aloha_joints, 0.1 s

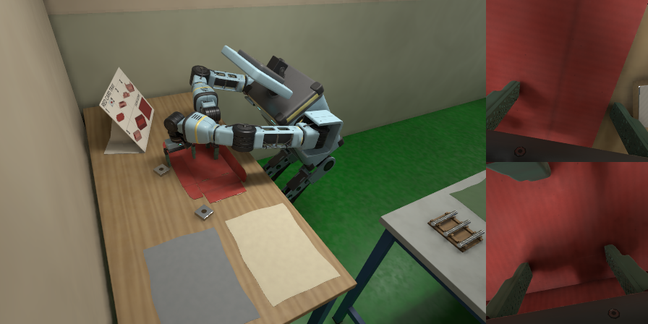R joints 138 19 -100 106 100 -81 83, 459 -31 820, -1 0 -100, 3 -100 0, 89. L joints 132 -4 -99 48 -76 90 -37, 615 -24 821, -7 1 -100, 100 2 -7, 110. Torso joints 269. Base. Camera 878 1029 1688, -38 -68 -63, -89 45 6
[2.303, -0.076, -1.728, 0.839, -1.328, 1.571, -0.650, 1.00, 2.413, 0.329, -1.751, 1.845, 1.753, -1.412, 1.451, 0.81, 0.269, 0.000, 0.000, 0.000]

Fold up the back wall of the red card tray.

[2.303, -0.076, -1.728, 0.839, -1.328, 1.571, -0.650, 1.00, 2.402, 0.328, -1.759, 1.846, 1.740, -1.404, 1.454, 0.81, 0.269, 0.000, 0.000, 0.000]
